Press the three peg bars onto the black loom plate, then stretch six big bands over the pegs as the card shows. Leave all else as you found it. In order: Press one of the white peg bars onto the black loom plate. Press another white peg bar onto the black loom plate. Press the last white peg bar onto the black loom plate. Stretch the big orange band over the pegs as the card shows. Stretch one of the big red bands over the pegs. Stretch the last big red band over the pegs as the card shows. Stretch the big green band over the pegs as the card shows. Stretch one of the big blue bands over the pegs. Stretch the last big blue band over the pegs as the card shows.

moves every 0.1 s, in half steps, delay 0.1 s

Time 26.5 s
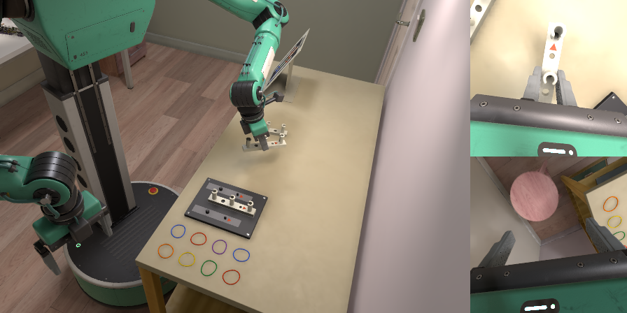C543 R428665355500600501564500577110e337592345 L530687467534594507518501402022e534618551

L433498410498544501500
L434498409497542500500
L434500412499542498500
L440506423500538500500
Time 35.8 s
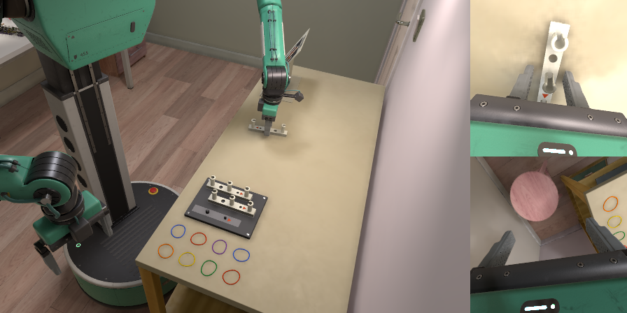C543 R428665355500600501564500577110e337592345 L539704510500600500478500402046e529597586

L498498501
L498498501500500500466
L498500501
hold
hold
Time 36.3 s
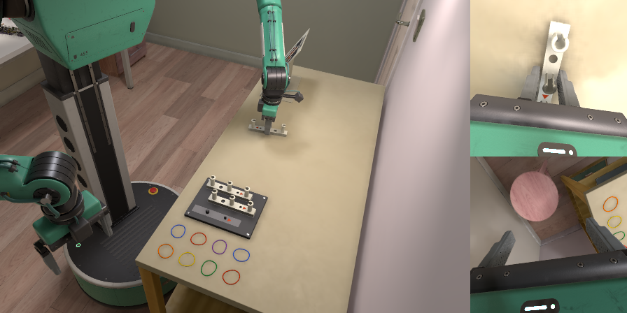C543 R428664355500600501564500577110e337592345 L539704510500600500478500402022e529597586

hold
hold
L498482501
L497462500e504478505
L497436492499494498500
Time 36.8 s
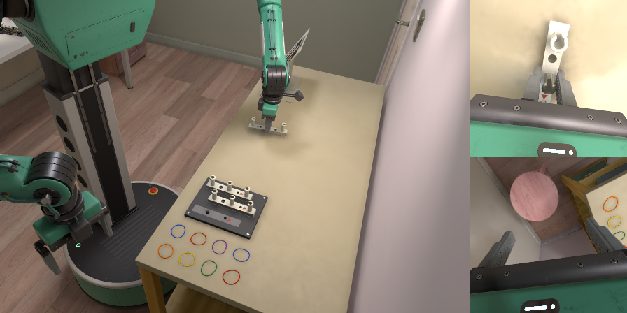C543 R428665355500600501564500577110e337592345 L539701510500600500478500402022e529596587

L491422482500484500500
L480438458500464500500
L470464435500444500500
L467486425500436500500
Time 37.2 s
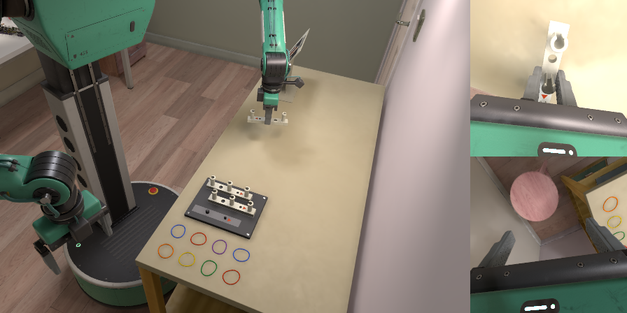C543 R428664355500600501564500577110e337592345 L536688504501600500497500400022e529591588

L467496425498436501500
L464500424498436501500
L464498424500434500500
L465498426500434500500
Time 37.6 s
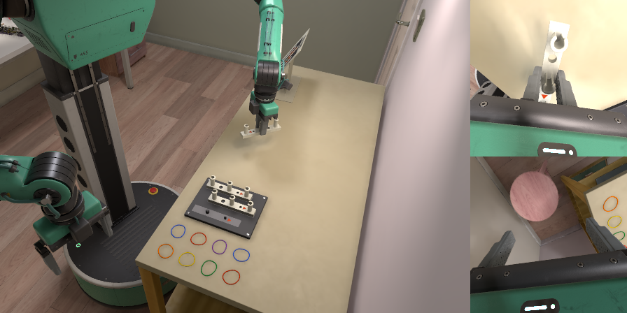C543 R428665355500600501564500577110e337592345 L529688487500600500544500410022e533601577

L467498425500436500500e508546433
L468498426498436501500e506544429
L466498427498434501500
L465498426500434500500
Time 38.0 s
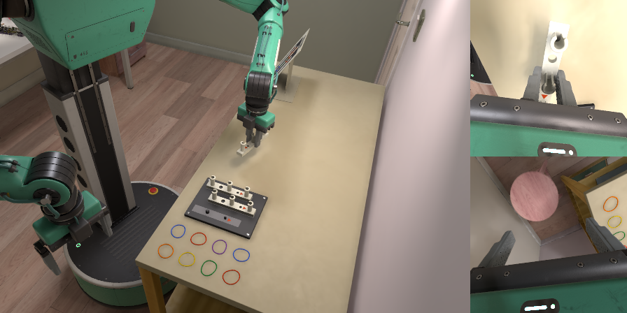C543 R428665355500600501564500577110e337592345 L522687471500600500581500441022e534612562

L465498426500436500500
L465498426500436500500
L466498427500434500500
L468498426498434501500
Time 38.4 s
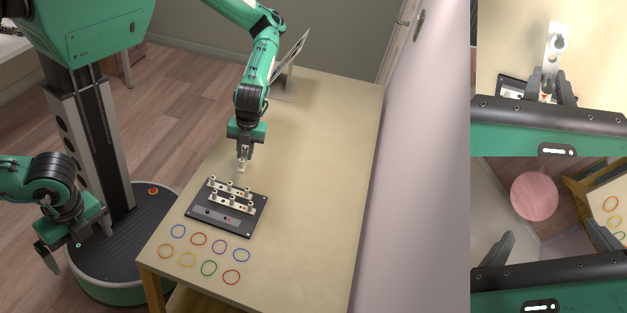C543 R428665355500600501564500577110e337592345 L514687454500600500599500486022e532623547

L465498426498434501500
L467498425499434498500
L466498427499436498500
L466498427500436500500e467530425
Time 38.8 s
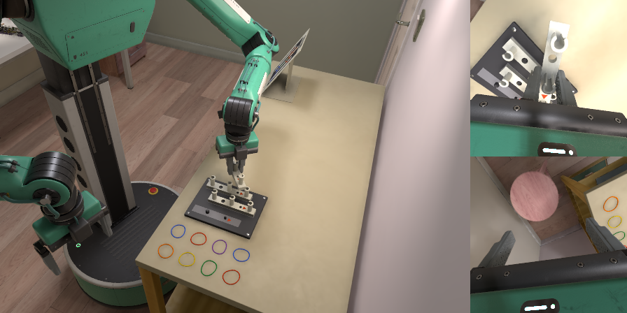C543 R428665355500600501564500577110e337592345 L507687438500600500594500535022e526632531

L466498427498436501500
L468498426498436501500
L468500429500436500500
L470506435499440498500
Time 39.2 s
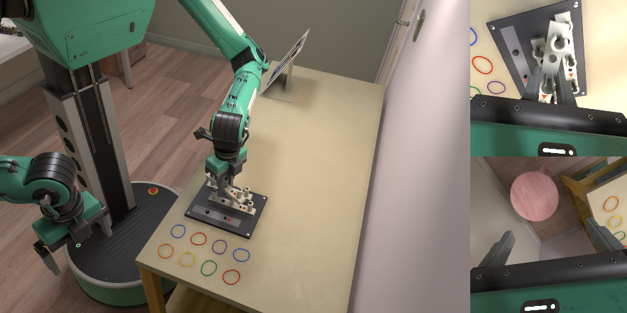C543 R428665355500600501564500577110e337592345 L499688419500600500562500578022e514640511

L474516444499448498500
L483530462497466500500
L491538482497482500500
L498534497
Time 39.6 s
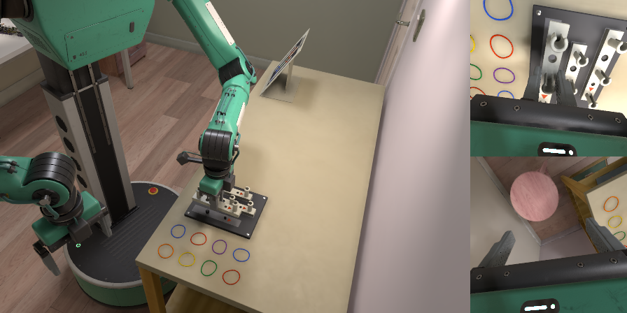C543 R427665355500600501564500577110e337592345 L495694410500600499538501592022e506644503

L500520500500498500500
L500508503
hold
L500498503
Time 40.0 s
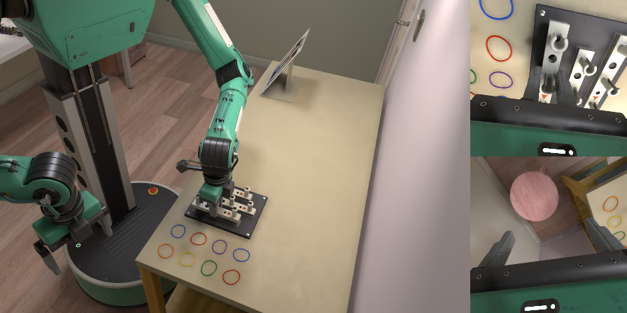C543 R428665355500600501564500577110e337592345 L495697410500600499537500593022e505645503

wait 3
L501498504
hold
L501498504
hold
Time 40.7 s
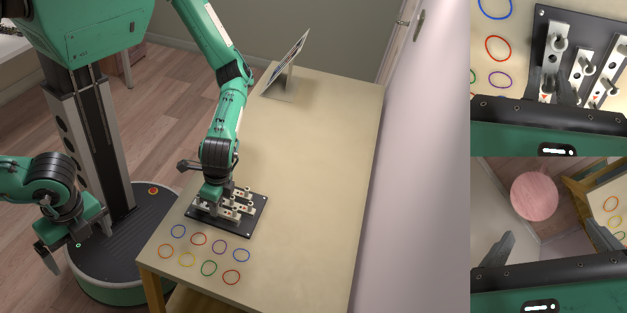C543 R428665355500600501564500577110e337592345 L495697410500600499538500593022e505645503

hold
hold
L500506500
L500516500
L500522503
